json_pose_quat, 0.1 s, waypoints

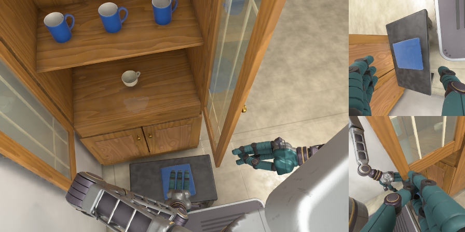R 420 -75 794, 26 87 -42, 86 -41 -31, 0, tips 0 27 228, 37 15 249, 0 51 253, -37 15 249. L 394 231 470, 49 -11 -87, -84 21 -50, 200, tips 0 116 233, 37 -115 235, 0 -112 235, -37 -112 235. Camera 76 277 2034, 45 -6 -89, -19 -98 -3
{"right": {"position": [0.420, -0.075, 0.794], "rotation": [0.393, -0.753, -0.375, -0.371], "gripper": 0.000, "thumb": [0.000, 0.027, 0.228], "index": [0.037, 0.015, 0.249], "middle": [0.000, 0.051, 0.253], "ring": [-0.037, 0.015, 0.249]}, "left": {"position": [0.394, 0.231, 0.470], "rotation": [0.161, -0.595, 0.762, -0.201], "gripper": 0.200, "thumb": [0.000, 0.116, 0.233], "index": [0.037, -0.115, 0.235], "middle": [0.000, -0.112, 0.235], "ring": [-0.037, -0.112, 0.235]}}

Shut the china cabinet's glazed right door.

{"right": {"position": [0.418, -0.058, 0.790], "rotation": [0.415, -0.755, -0.377, -0.340], "thumb": [0.000, 0.053, 0.207], "middle": [0.000, 0.033, 0.252]}, "left": {"position": [0.395, 0.230, 0.469], "rotation": [0.163, -0.593, 0.762, -0.203], "gripper": 0.202, "thumb": [0.000, 0.120, 0.232], "index": [0.037, -0.117, 0.235], "middle": [0.000, -0.117, 0.235], "ring": [-0.037, -0.117, 0.235]}}
